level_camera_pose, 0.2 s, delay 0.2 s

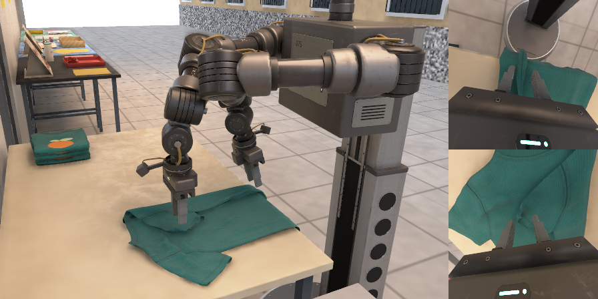R -108 525 888, 0 100 0, -42 0 91, 36. L 98 528 1106, 25 96 12, 42 0 -91, 36. Base. Camera 583, 0 36 93, 100 -1 0
R473631472500600500458500591036 L525632527525596512542500409036 B500500500

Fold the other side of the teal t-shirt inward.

R473629472500600500458500591036 L525630526525596512542500409036
